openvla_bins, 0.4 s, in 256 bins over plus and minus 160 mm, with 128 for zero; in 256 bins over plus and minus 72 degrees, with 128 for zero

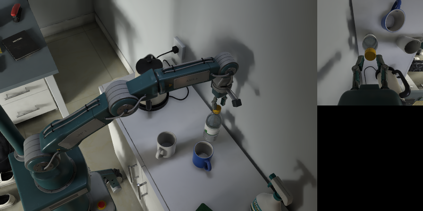R 230 -3 1163, 4 66 75, -87 39 -30, 29. Base. Camera 1171, 0 -60 -80

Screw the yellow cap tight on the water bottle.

129 129 129 134 125 130 75 128 128 128
